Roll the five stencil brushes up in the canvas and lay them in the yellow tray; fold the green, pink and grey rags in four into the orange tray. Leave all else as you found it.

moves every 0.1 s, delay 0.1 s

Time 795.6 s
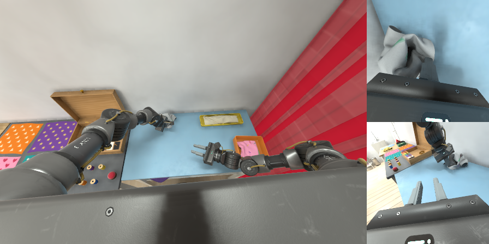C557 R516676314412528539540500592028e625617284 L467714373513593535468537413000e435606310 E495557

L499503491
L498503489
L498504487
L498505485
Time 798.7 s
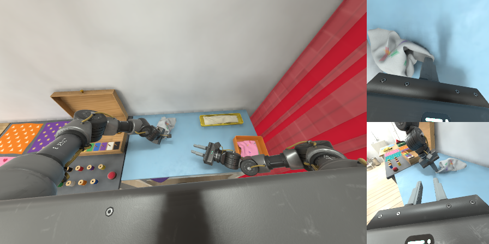C557 R516676314412528539540500592028e625617284 L464713349513593534467537413000e414604308 E495557

L499495499496509503500
L499497499496512504511
L498498499495513504500
L497499499495513504505
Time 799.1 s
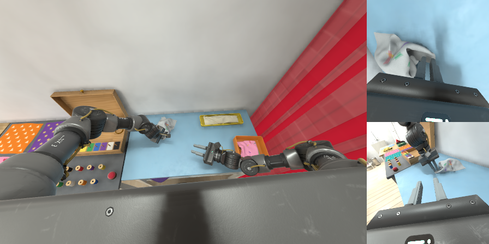C557 R516676314412528539540500592028e625617284 L464711349513595528455531416013e415600310 E495557

L498499500495513503500
L498498500495512503505
L498498500496512504500
L498499499496513504505e509498503
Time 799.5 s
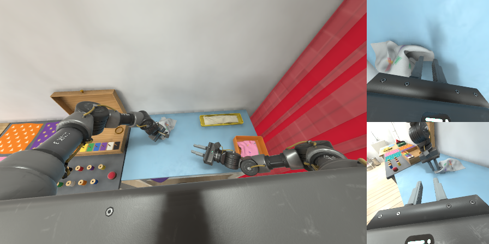C557 R516676314412528539540500592028e625617284 L463711349513597518438522425023e418597312 E495557

L498498499495513504500
L497498499495513504505e509499502
L497498499496513504500
L497499499496512504505
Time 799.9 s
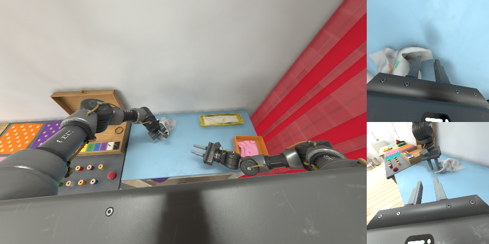C557 R516676314412528539540500592028e625617284 L462710348510599510424514437033e422596314 E495557

L498498500496511504500
L499499499496510503500
L499499499497507502500
L499499500498504501500
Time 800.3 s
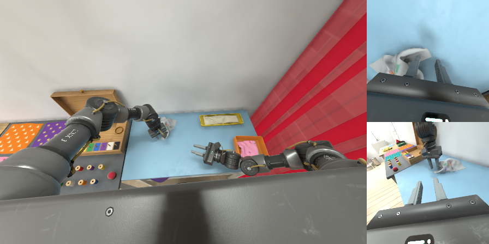C557 R516676314412528539540500592028e625617284 L461710348506600503414506450038e427595315 E495557

hold
L499500500
hold
hold
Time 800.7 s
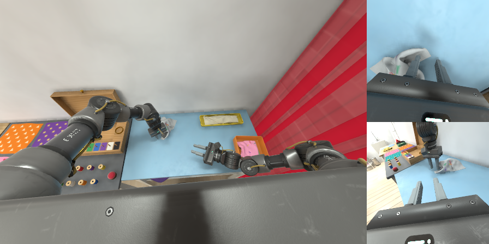C557 R516676314412528539540500592028e625617284 L461709348505600501412505453038e429595315 E495557

L500501500
L501502499501500500500
L502504499e498507496
L502506498502499500500e497510495
L501508499e499511494
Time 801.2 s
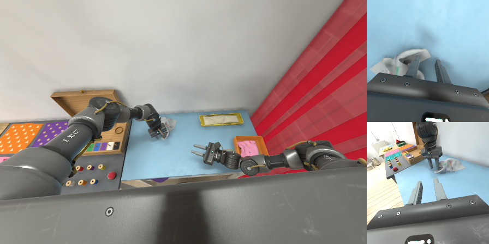C557 R516676314412528539540500592028e625617284 L461710348505600502412505453038e428596315 E495557

L501508500
L501507499
L501504500
hold
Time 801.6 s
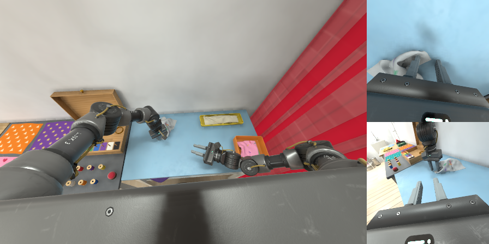C557 R516676314412528539540500592028e625617284 L462713348505600503412506452038e429600313 E495557

hold
hold
hold
L500501500
L500502500
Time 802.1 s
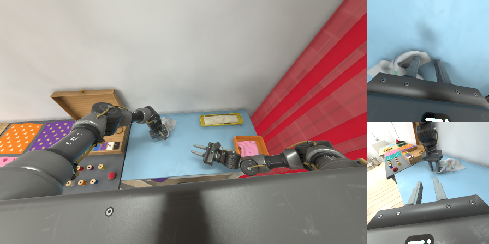C557 R516676314412528539540500592028e625617284 L462714348505600503412506452038e430600313 E495557

L500503500
L500503500
hold
L501503500500500499494
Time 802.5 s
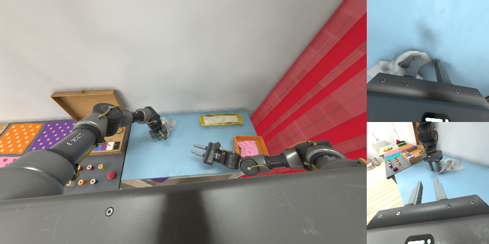C557 R516676314412528539540500592028e625617284 L462714348505600503412506452038e430601313 E495557

L502503501
L503503501500500500488
L506502503
L507501503501500499493
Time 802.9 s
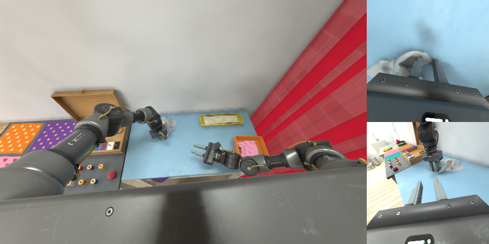C557 R516676314412528539540500592028e626617284 L462714348504600502412505452028e432601313 E495557

L507501503
L505501502500500499490
L503502501500500499490
L504502502500500500494
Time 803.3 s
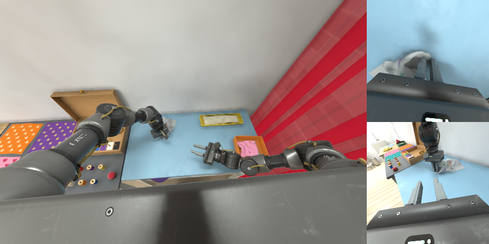C557 R516676314412528539540500592028e625617284 L464714349505600503412506452011e433601313 E495557

L506502503500500500495
L505502503500500500495
hold
hold
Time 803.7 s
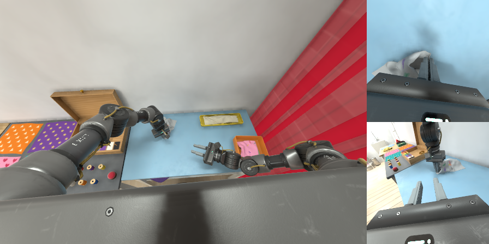C557 R516676314412528539540500592028e625617284 L466714350505600503412506452002e436602313 E495557

hold
hold
hold
L501501500
L501500500
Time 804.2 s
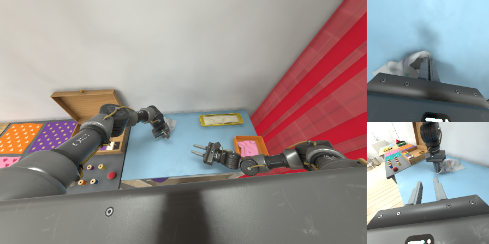C557 R516676314412528539540500592028e625617284 L466714350505600503412506452002e436602313 E495557

L500497499
L500493499
L499487499501500500500
L500482498
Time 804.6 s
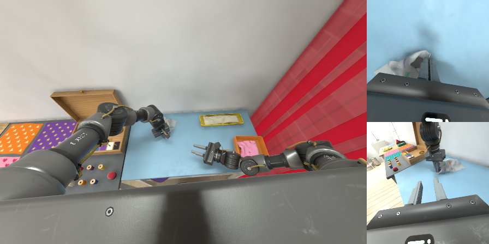C557 R516676313412528539540500592028e625617284 L466712350505600503412506452002e434600313 E495557

L500478498
L501476497500501500500
L501476497
L502476496
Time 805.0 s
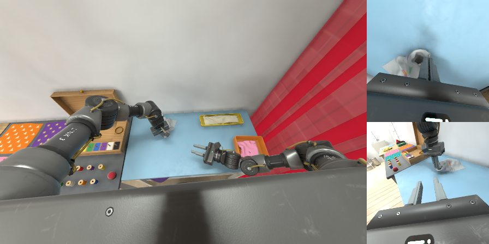C557 R516676314412528539540500592028e625617284 L466703349505600504412507453002e428594316 E495557

L501475495
L501475496
L501476496
L502476496
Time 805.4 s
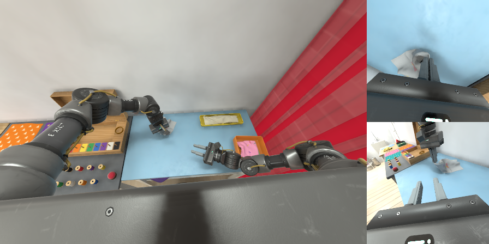C557 R516676314412528539540500592028e625617284 L467693347505600504412507453002e422587318 E495557

L502475495
L501475495
L501475495e494482504
L502476496e496481504
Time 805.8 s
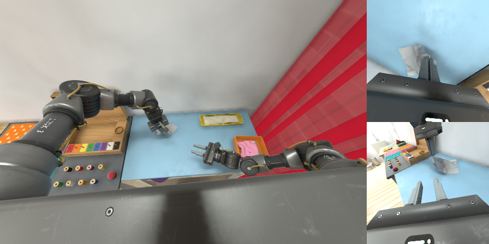C557 R516676314412528539540500592028e625617284 L467682345505600504412507453002e418580319 E495557

L502476495
L502475494
L502475494
L501476494499500499500
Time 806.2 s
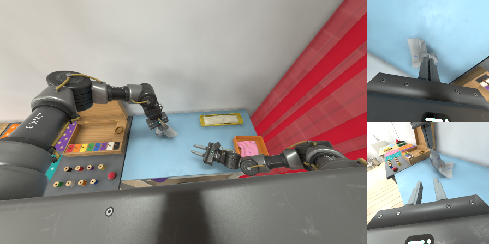C557 R516676314412528539540500592028e625617284 L468672343505600504412507453002e416573320 E495557

L502476493
L502476493499500499500
L502476492
L502476493499500499500
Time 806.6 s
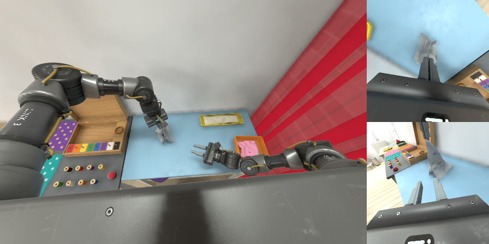C557 R516676314412528539540500592028e625617284 L469661340507600504412508453002e413567321 E495557

L501476492
L501476493498500499500
L501476493
L502477493
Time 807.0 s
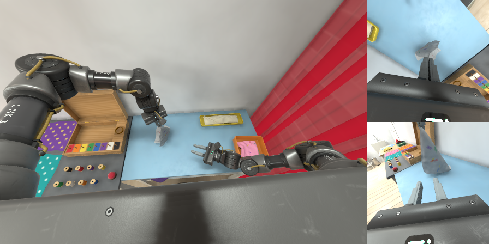C557 R516676314412528539540500592028e625617284 L470651337508600502412508453002e410560321 E495557

Re500500500 L503477492e499482500
L502478493499500499500e497482499
L502480493
L501483494
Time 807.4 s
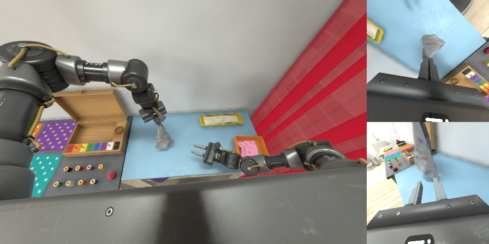C557 R516676314412528539540500592028e625616284 L470641334509600501412508452002e409553321 E495557

L501484495e499482499
L501486495e500478499
L502486495500500499500e500482498
L502487495e499487498
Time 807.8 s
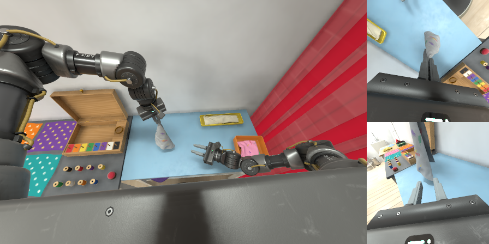C557 R516676314412528539540500592028e626616284 L471634332509600501412509453002e409546320 E495557

L502488495e499491499
L501487496
L501489496
L501491497
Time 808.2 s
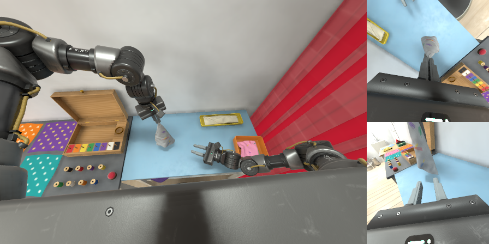C557 R516676314412528539540500592028e625617284 L472630330510599501412509453002e409541319 E495557

L501492497
L501494498
L500496499
L500498499500500499500
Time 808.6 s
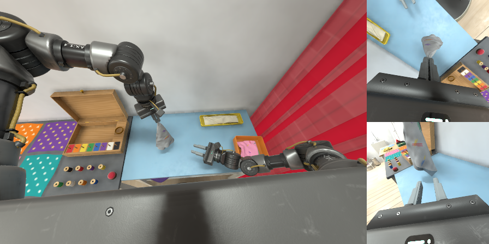C557 R516676314412528539540500592028e625617284 L472627329510600501412509453002e408539319 E495557

hold
hold
hold
hold
